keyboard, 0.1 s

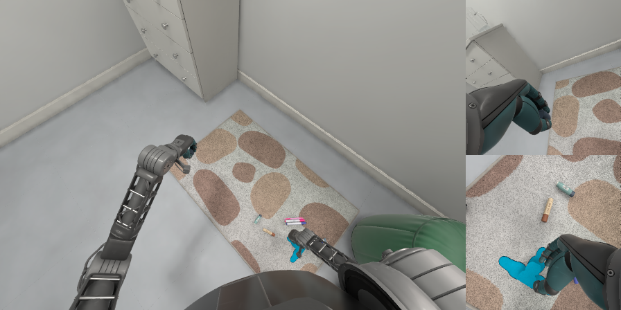R 394 1062 -161, 51 71 -49, -50 71 50, 39, tips 15 20 125, 24 73 126, 6 74 125, -10 40 66. L -177 614 251, 0 100 3, -25 3 -97, 12, tips 16 -32 125, 24 -58 126, 7 -61 125, -10 -43 56. Base. Head -15 69. Camera 1159, 0 93 36, 100 0 0

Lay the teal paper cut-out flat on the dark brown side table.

R> d1 f12 s1 q1 x1 L> x12
